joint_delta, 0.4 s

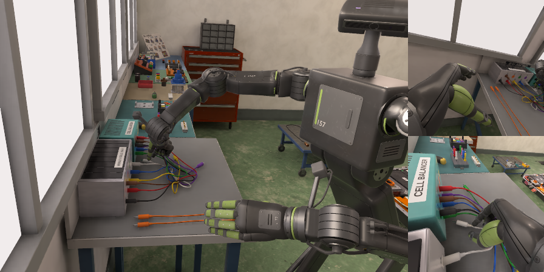R joints 87 40 -116 66 -109 99 2, 521 -460 47, 26 -37 -89, -81 -59 0, 4, tips 15 33 124, 16 60 125, 6 44 74, -10 40 66, -21 39 59. L joints 32 50 -27 99 102 -42 14, 526 161 191, -2 -85 -53, -96 17 -23, 96, tips 15 12 123, 21 -106 124, 4 -106 125, -13 -107 122, -28 -104 102. Torso joints 455. Base. Camera 872 685 602, -42 -83 -36, -90 42 6

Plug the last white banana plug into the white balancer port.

R477515494484488466490501t500500500i500500500m500500499r500500500l500500500 B500500500
